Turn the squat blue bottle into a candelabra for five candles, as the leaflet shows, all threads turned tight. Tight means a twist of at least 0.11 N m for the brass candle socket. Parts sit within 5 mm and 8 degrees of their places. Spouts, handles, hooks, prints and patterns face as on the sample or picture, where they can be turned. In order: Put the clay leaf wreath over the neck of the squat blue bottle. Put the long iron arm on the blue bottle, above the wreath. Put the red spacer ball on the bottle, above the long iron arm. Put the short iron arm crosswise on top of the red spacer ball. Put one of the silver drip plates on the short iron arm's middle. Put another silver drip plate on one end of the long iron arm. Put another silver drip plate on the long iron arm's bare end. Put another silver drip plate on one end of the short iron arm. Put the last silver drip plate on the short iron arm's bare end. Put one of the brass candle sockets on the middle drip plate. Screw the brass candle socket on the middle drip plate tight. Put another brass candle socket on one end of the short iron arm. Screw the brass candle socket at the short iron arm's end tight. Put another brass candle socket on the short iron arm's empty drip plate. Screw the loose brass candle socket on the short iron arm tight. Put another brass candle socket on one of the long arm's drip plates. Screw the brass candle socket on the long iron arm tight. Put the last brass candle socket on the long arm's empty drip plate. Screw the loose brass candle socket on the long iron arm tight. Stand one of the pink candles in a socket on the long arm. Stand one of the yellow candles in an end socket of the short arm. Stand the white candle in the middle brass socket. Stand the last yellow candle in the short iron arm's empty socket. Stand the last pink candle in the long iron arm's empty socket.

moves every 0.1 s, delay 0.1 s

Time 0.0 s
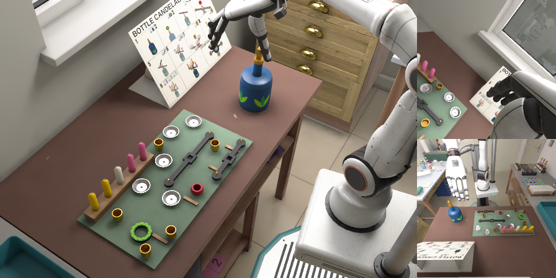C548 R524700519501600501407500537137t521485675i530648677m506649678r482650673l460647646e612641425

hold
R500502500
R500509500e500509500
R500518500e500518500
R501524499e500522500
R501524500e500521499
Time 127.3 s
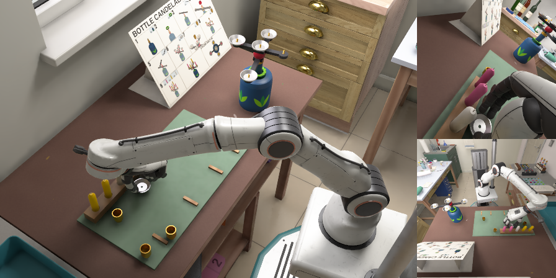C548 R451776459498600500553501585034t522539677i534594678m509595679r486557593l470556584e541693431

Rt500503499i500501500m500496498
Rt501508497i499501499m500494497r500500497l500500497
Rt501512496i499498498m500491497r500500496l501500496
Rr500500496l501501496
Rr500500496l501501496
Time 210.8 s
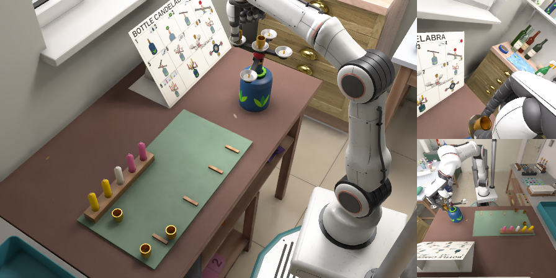C548 R525715561500600500529500596014t521541677i522588679m509563600r486559589l469558580e589668452

Rt487502500i511499500
Rt483507500i516493500
Rt485509500i514491500
Rt495510500i506491499
Rt505513499i497488497
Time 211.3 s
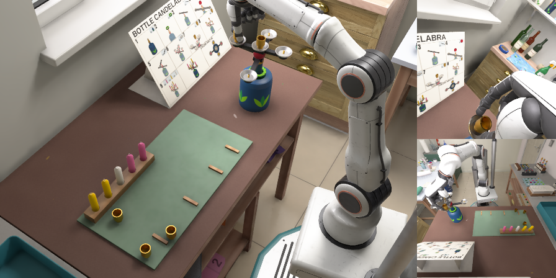C548 R525715561500600500529500596009t504544677i539585679m509563600r486559589l469558580e589668452

Rt511515498i492485495
Rt514510499i493489497
Rt514509499i494491497
Rt514510498
Rt514511497i494490495
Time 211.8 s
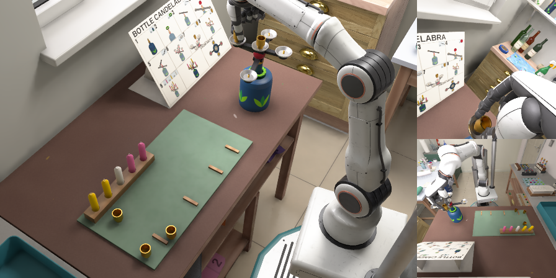C548 R525715561500600500529500596002t506548677i537579678m509563600r486559589l469558580e589668452

Rt514512497i493490495
Rt515513496i493489495
Rt514515496i494488495
Rt513516495i495487495
Rt511517495i496486495
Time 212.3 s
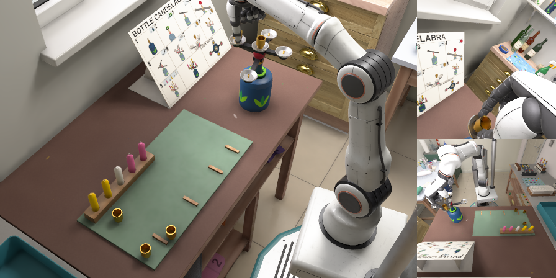C548 R525715561500600500529500596010t515543677i528584678m509563600r486559589l469558580e589668452

Rt504500499i496501500
Rt502498499i498504500
Rt501496499i499505500
Rt498497500i503504500
Rt490500500i509500500
